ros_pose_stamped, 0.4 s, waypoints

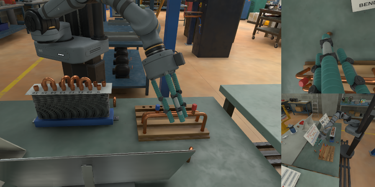R 301 705 146, 25 52 -82, 89 -45 -1, 36. Base. Camera 773 774 483, -80 -34 -49, -41 91 3
pose: {position: {x: 0.3007, y: 0.7046, z: 0.1462}, orientation: {x: -0.811, y: -0.500, z: -0.257, w: 0.162}}
gripper: {position: 0.0363}
base: {forward: 0.0000, left: 0.0000, turn_left: 0.000}

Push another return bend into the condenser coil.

pose: {position: {x: 0.2967, y: 0.7511, z: 0.0717}, orientation: {x: -0.801, y: -0.502, z: -0.287, w: 0.154}}
